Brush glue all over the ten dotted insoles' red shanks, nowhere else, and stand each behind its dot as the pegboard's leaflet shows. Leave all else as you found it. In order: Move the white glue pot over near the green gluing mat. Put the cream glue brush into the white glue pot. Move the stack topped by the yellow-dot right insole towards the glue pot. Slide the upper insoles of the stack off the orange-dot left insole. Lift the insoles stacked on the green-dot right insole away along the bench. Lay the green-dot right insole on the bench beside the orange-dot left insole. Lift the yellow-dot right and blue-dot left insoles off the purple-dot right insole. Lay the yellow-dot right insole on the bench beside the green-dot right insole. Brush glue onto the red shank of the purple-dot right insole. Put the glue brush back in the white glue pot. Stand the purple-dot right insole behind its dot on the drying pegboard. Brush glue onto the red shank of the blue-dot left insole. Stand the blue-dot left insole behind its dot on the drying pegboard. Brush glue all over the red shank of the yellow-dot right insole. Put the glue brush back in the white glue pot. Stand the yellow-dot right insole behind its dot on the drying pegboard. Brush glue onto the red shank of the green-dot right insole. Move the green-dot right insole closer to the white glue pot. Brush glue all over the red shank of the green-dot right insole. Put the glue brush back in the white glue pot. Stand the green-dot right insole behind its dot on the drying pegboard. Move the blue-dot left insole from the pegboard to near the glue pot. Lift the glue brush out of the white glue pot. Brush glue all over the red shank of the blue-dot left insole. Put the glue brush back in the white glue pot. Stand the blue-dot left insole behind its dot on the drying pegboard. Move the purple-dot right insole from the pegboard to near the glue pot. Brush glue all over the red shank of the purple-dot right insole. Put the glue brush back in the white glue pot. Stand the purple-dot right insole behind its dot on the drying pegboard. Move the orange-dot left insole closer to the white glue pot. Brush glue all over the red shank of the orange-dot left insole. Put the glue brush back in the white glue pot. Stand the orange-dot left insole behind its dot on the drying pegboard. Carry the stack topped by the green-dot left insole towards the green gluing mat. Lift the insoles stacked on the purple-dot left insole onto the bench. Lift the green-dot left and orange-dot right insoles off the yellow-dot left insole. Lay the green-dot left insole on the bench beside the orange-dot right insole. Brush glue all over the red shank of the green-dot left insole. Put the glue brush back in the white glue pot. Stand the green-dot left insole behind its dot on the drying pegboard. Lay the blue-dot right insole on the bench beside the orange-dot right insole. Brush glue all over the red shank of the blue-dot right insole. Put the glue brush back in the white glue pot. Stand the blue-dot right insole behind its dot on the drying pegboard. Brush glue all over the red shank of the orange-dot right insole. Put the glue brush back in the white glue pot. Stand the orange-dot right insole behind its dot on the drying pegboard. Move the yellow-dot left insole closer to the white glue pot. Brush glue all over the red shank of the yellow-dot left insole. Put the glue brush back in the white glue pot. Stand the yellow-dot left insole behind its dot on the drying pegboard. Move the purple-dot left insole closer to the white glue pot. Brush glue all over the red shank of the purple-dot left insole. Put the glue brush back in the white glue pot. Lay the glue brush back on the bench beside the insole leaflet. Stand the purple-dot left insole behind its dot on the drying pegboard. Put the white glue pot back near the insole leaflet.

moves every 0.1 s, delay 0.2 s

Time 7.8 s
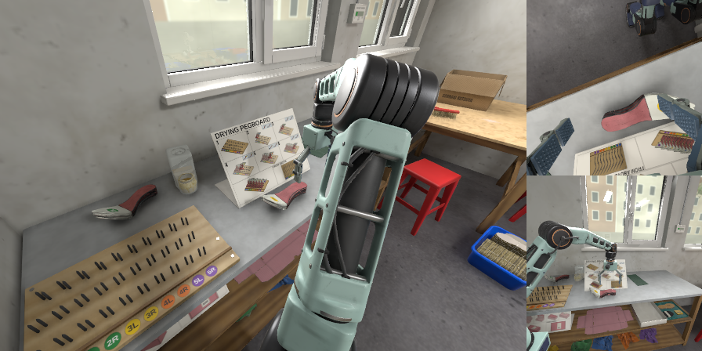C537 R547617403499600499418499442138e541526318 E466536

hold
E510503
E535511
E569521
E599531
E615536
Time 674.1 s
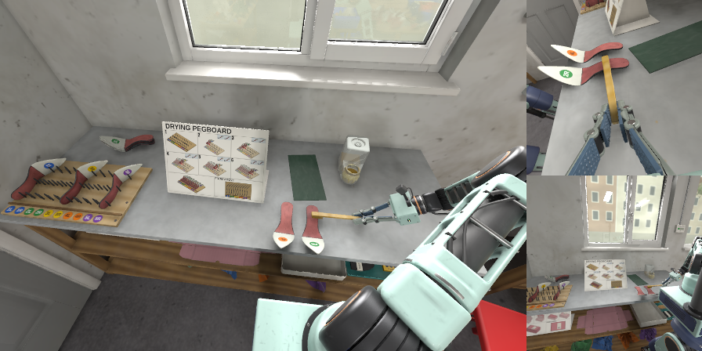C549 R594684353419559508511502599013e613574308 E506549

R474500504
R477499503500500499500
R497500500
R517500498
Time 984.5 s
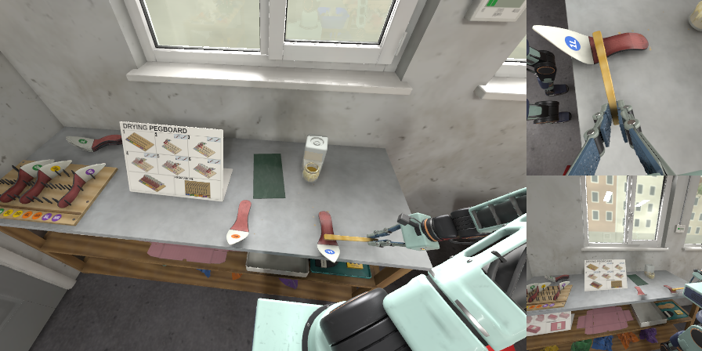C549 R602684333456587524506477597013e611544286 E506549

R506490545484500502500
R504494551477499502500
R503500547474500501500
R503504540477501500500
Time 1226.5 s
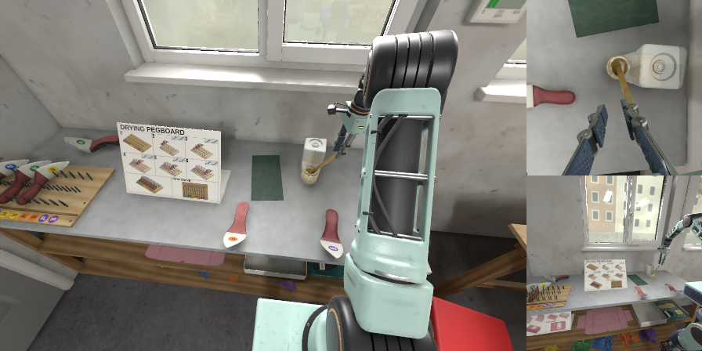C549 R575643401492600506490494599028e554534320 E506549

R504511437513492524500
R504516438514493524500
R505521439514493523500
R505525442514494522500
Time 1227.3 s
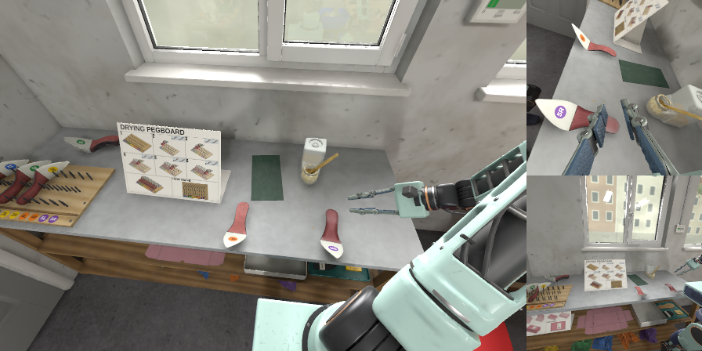C549 R581654345426559533492444583028e600536293 E506549

R504541455512497515500
R503539460511497513500
R502532470508498510500
R501521482504499506500
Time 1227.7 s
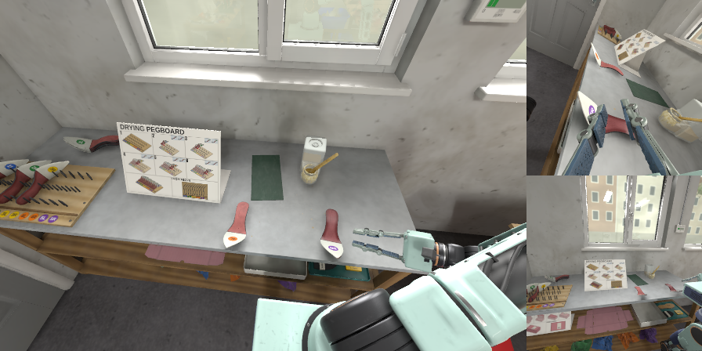C549 R583670324412529538506428569028e623565285 E506549

R500511492501500502500
hold
hold
hold
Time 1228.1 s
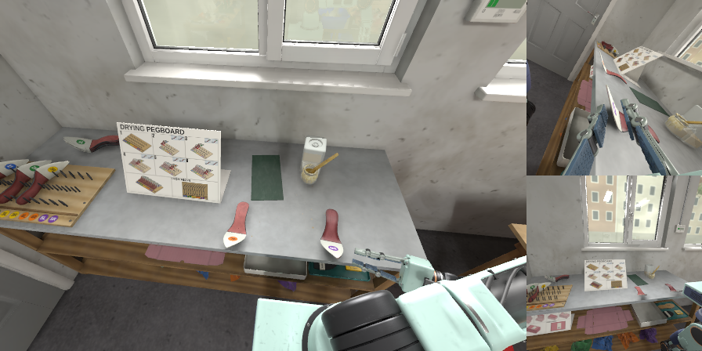C549 R583680314409516539514424563028e629583279 E506549

hold
hold
R501500501
hold
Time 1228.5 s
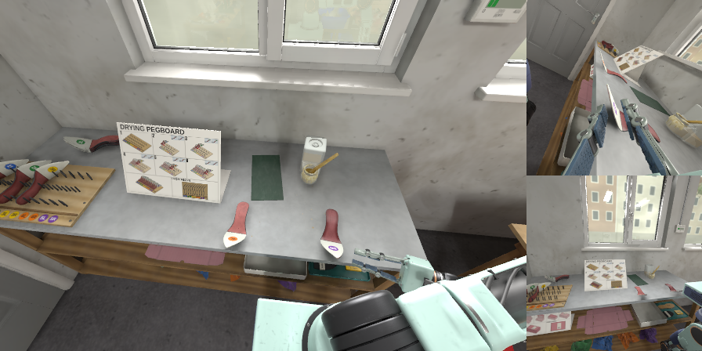C549 R584680314409517539513424563028e629582279 E506549

hold
hold
R496503502500500500497
R491506504
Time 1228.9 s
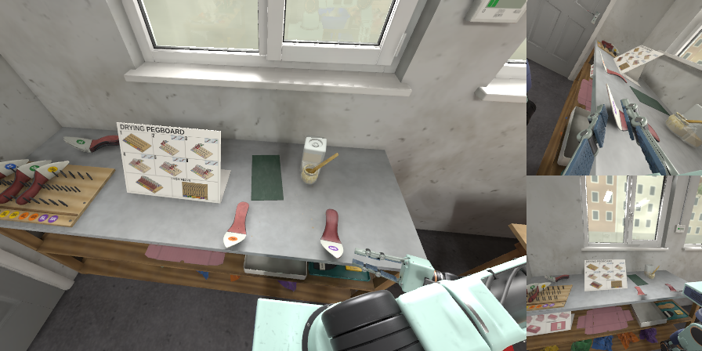C549 R584680315409517539513424563028e629582279 E506549

R486508506
R483509507
R481507508
R482505508
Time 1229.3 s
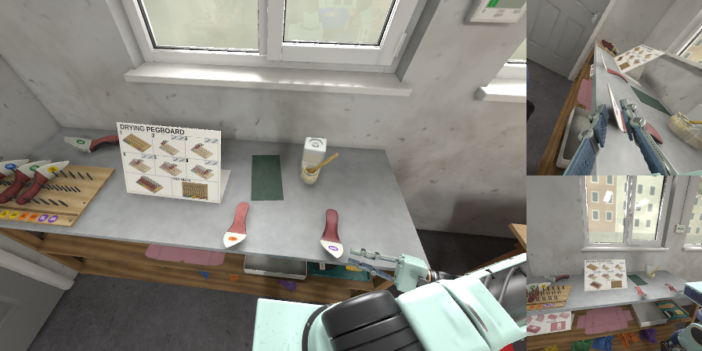C549 R580682316409517539513424563025e629584280 E506549

R485503507
R489502505
R494501503
hold
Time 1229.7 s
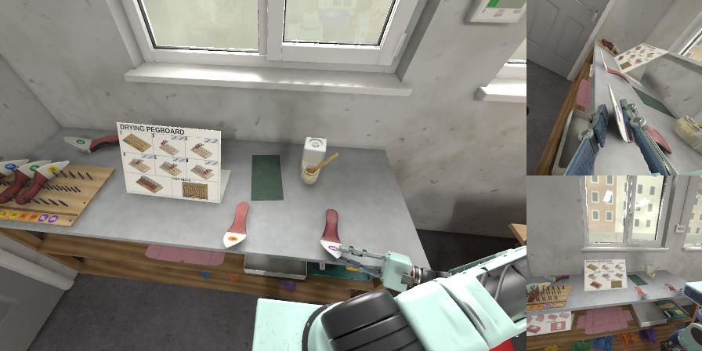C549 R572685319409517539513424563025e628586283 E506549

hold
R500500500500501500475
hold
hold
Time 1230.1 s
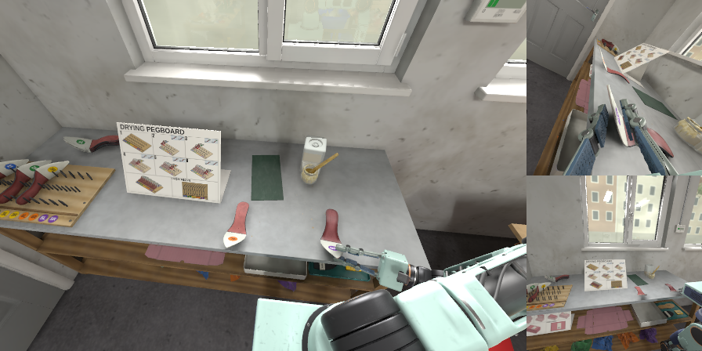C549 R571685320409517538513424563025e628586283 E506549

hold
hold
hold
hold
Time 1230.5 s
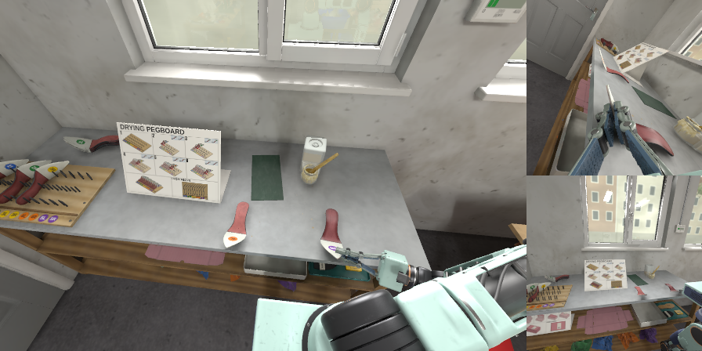C549 R571685320410517539514424563004e628586283 E506549

hold
hold
R500490500
R500478500
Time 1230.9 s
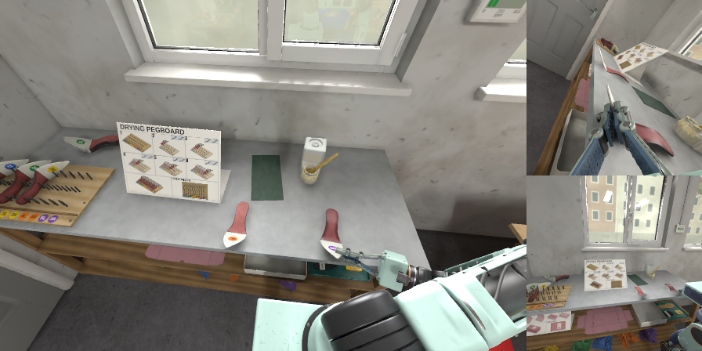C549 R571685320410517539514424563003e628586283 E506549

R500462500
R500448500
R500441499
R499442499
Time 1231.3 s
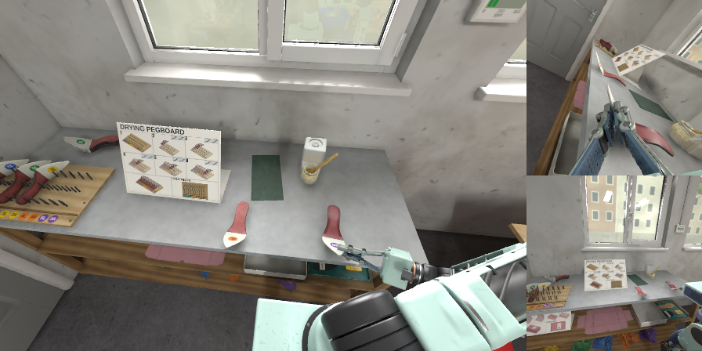C549 R571676320410517540513424564003e627576282 E506549

R499456500501499501500
R500471500
R500487500
hold
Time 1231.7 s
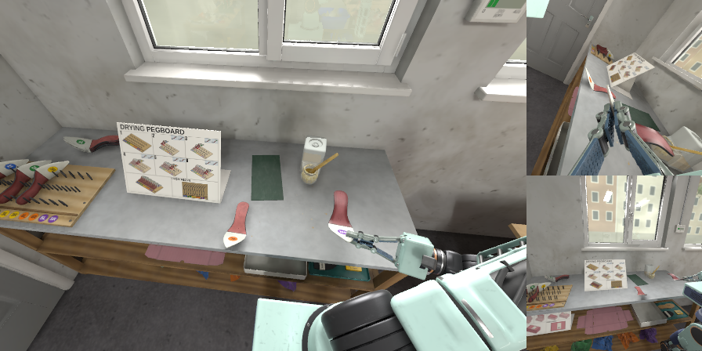C549 R571652320410518539512424564003e620553279 E506549

R500500500
hold
hold
B500501500
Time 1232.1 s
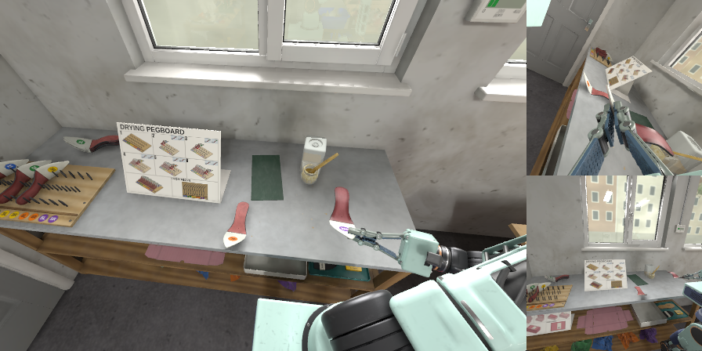C549 R571649320409517539513424563003e619551278 E506549

B500503500
B500506500
B500509500
B500512500
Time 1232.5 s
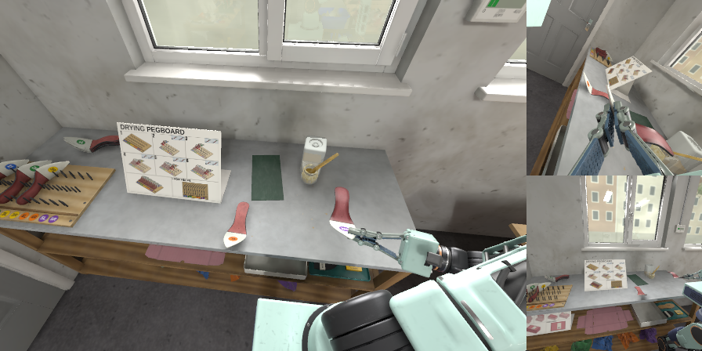C549 R571649320409517539513424563003e619551278 E506549

B500514500
B500517500
B500519500
B500521500
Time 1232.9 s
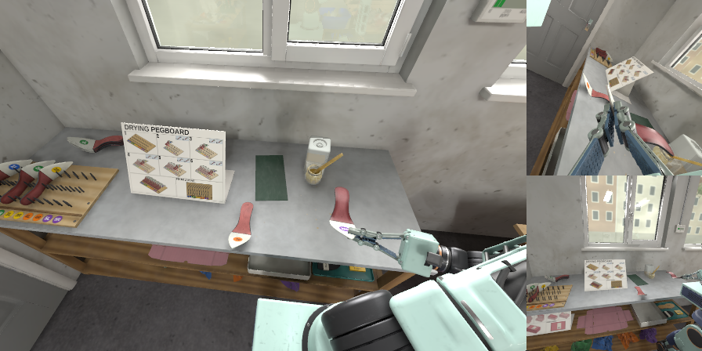C549 R571649320409517539513424563003e618551278 E506549

B500523500
B500525500
B500527500
B500530500
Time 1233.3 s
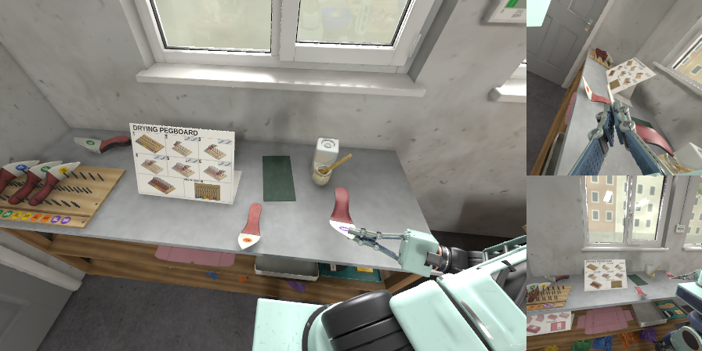C549 R571649320409517539513424563003e619551278 E506549

B500531500
B500532500
B500534500
B501535500
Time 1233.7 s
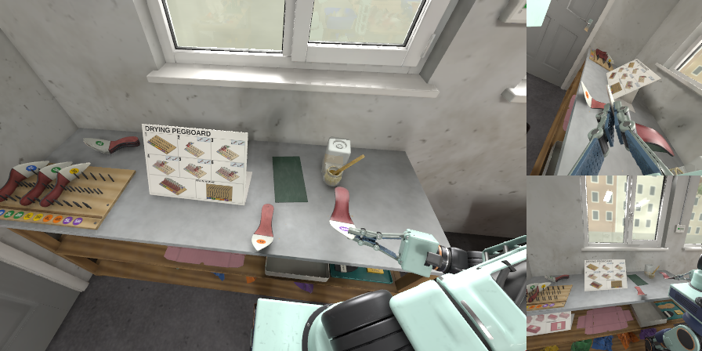C549 R571649320409517539513424563003e619551278 E506549

B501536500
B500537500
B500538500
B500539499
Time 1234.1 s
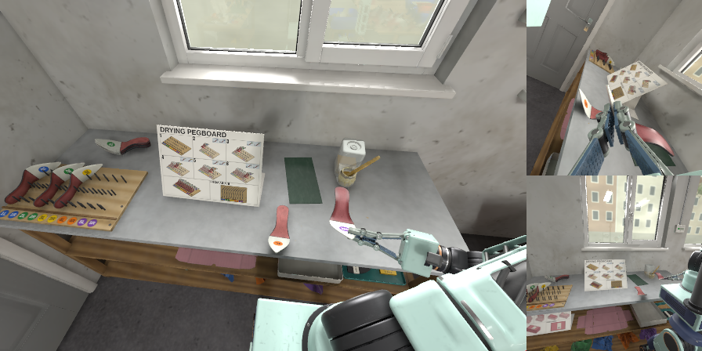C549 R571649320410517539513424563003e619551278 E506549

B500538499
B500539500
B500540500
B500540500
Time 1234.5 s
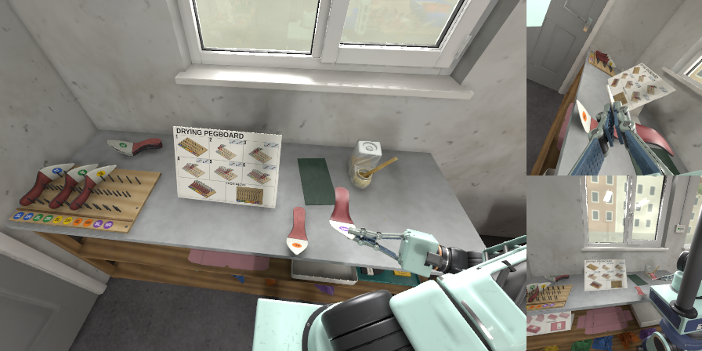C549 R571649320409517539513424563003e619551278 E506549

B500539500
B500538500
B500538500
B500537500
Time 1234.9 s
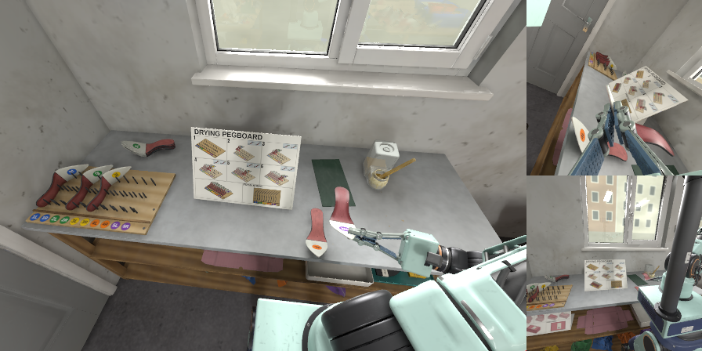C549 R571649320409517539513424563003e619551278 E506549

B500536500
B500535500
B500533500
B500532500
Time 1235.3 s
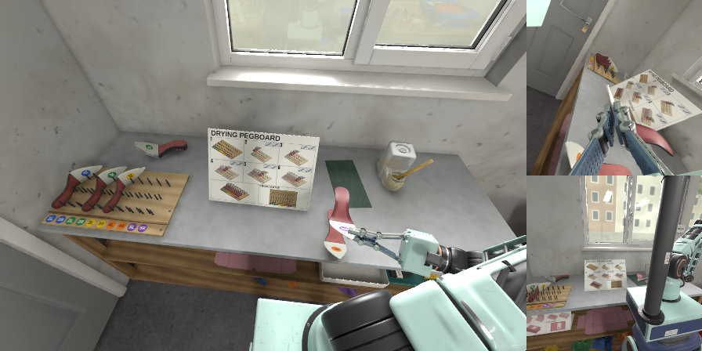C549 R571649320409517539513424563003e619551278 E506549

B500531500
B501530500
B501527500
B500525500
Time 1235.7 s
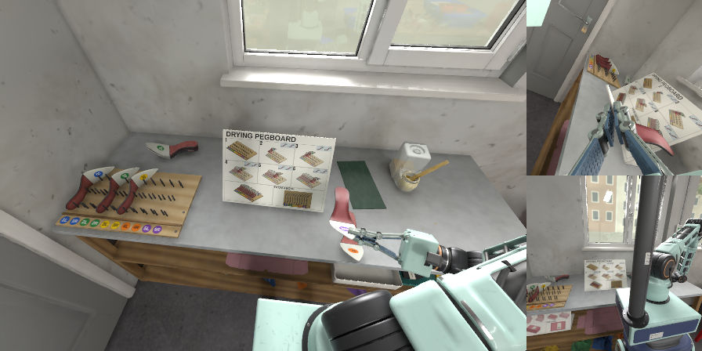C549 R571649320409517539513424563003e619551278 E506549

B500523500
B500521500
B500519500
B500517500
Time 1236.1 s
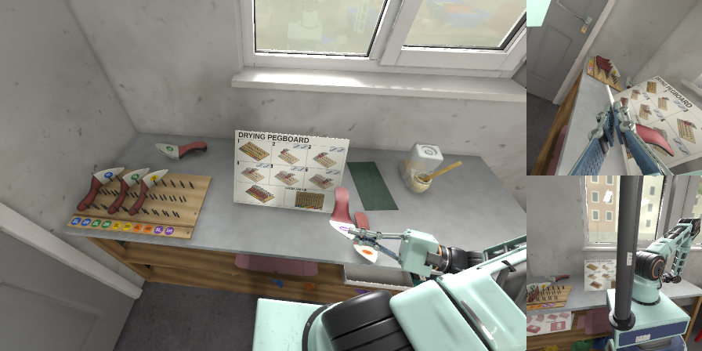C549 R571649320409517539513424563003e619551279 E506549

B500514500
B500511500
B500509500
B500507500
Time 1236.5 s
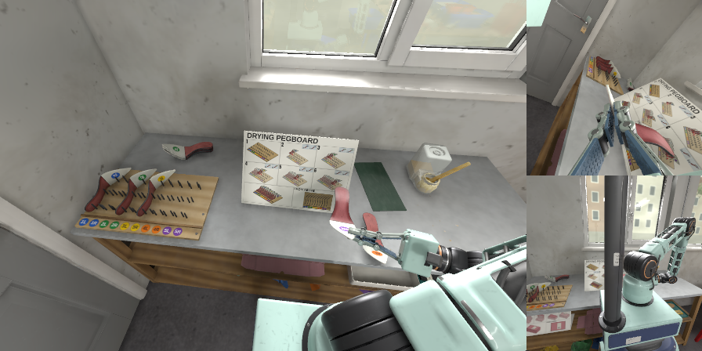C549 R571649320410517539513424563003e619551278 E506549

B500504500
hold
hold
hold
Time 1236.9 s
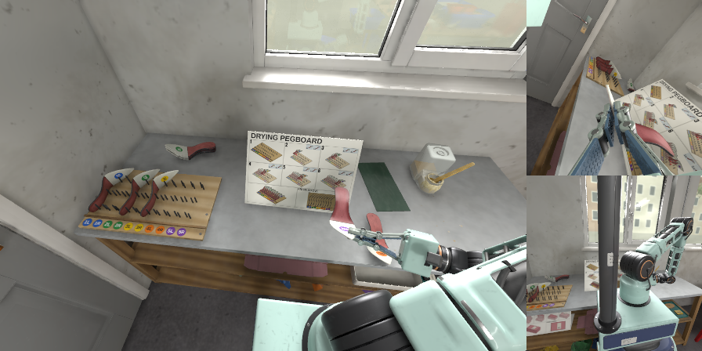C549 R571649320410517539513424563003e619551278 E506549

hold
R494501504503499497500
R486501508508497492500
R475502515514495486500
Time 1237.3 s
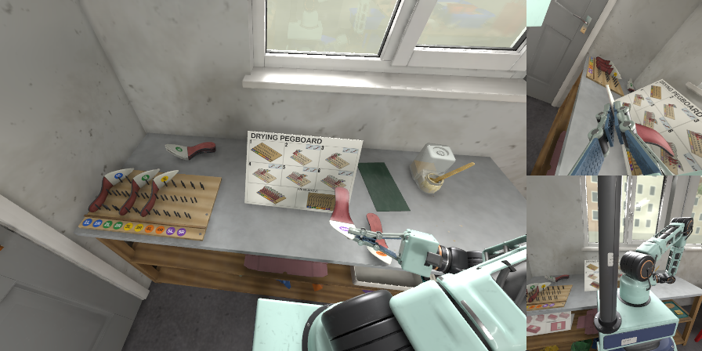C549 R571649320409517539513424563003e619551278 E506549

R466503521518493482500
R462504523520491480500
R461504524521489479500
R461503524521488479500
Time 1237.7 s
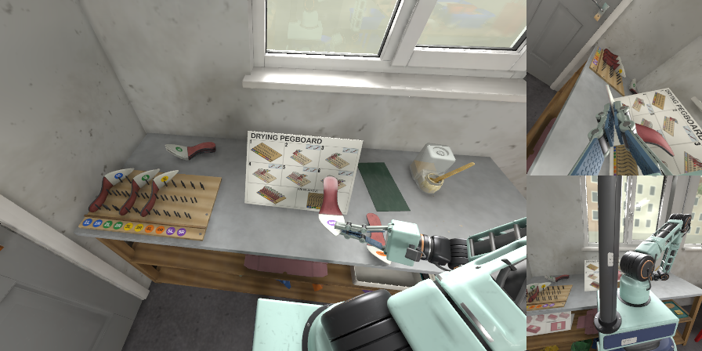C549 R562650325410524537498414551003e615546281 E506549

R460503524521487479500
R460503524521486479500
R460503525520485480500
R460503525520484481500
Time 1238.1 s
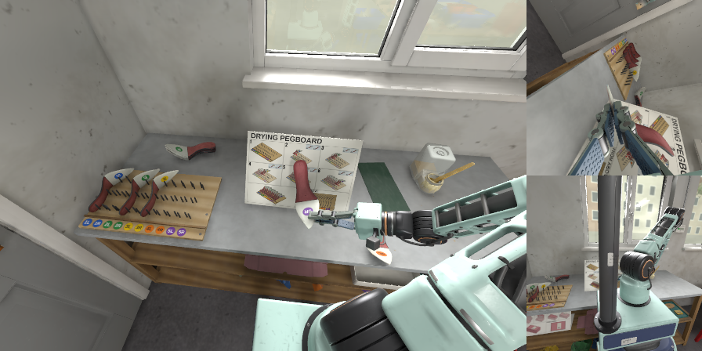C549 R543652336415542531460409514003e607539285 E506549

R461503524519483482500
R461503524519481482500
R460503525518481482500
R460503525517480482500
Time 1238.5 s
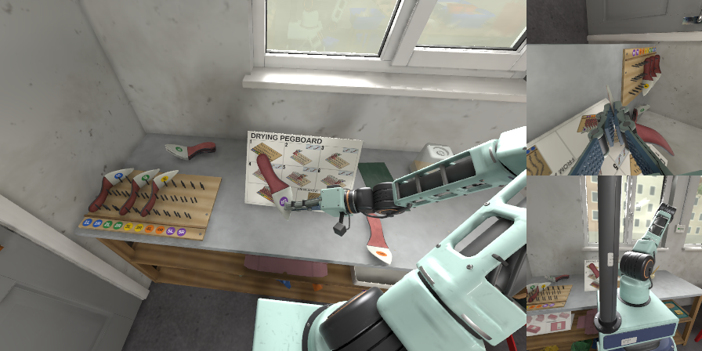C549 R525653346422557526438426475003e599535293 E506549

R460502525517479483500
R460502524516477484500
R461503524515477485500
R460503524514477485500
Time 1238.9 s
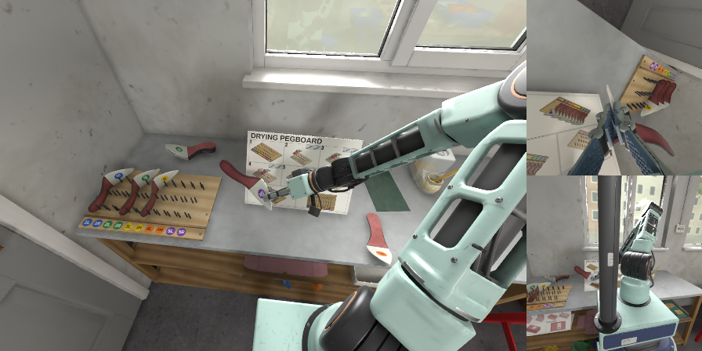C549 R507655356432571519436455437003e586533305 E506549

R460502524513476485500
R459502524512475486500
R461502524511475487500
R461502523511474487500
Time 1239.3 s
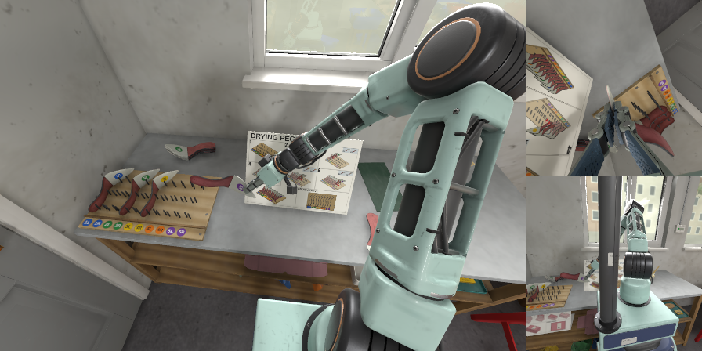C549 R489657367443581512459484410003e560530315 E506549

R460503523510473487500
R460503523509473488500
R461503524508472489500e452523511
R461503524507471489500e455530513
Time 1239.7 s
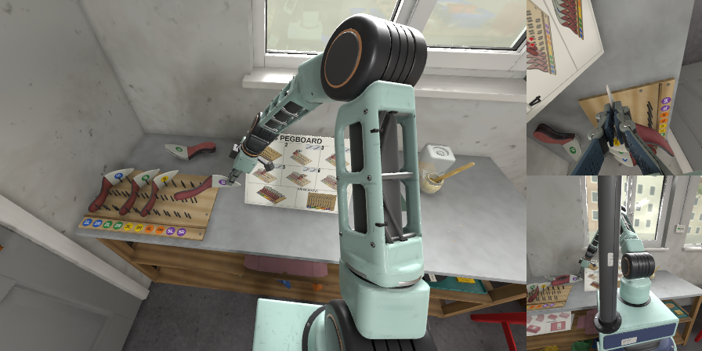C549 R472658377457590505497504400003e536533320 E506549

R460503523505472490500e460537514
R462503523504473491500
R465503522504474493500
R473502518503479495500
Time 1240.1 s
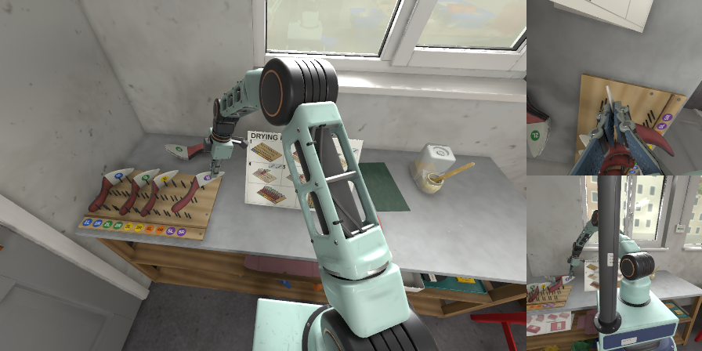C549 R454660387472596497542509410003e515547326 E506549

R482501512502486497500
R491499506501494499500
hold
hold
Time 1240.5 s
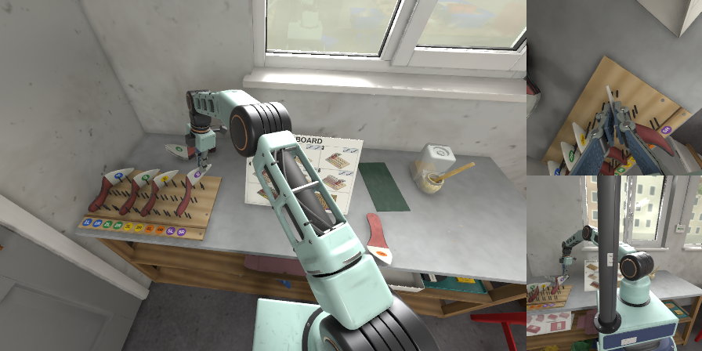C549 R442661394483598493569507428003e503567330 E506549

hold
R501503502
R503505503499501501500
R505507503498502502500
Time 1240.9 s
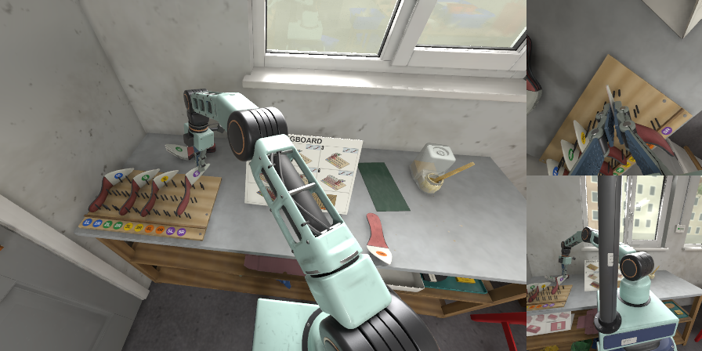C549 R441661394483598493570507429003e502568330 E506549

R505506503499502502500
R502508502
R500511500
R500515500
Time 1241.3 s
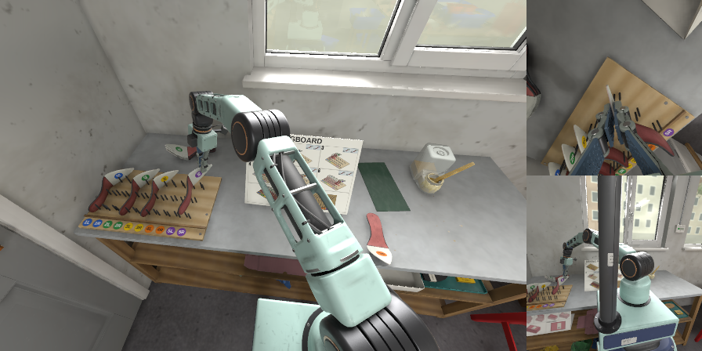C549 R443663396481598492568507428003e504570331 E506549

R500515500
R500515500
R499515500
R499514500
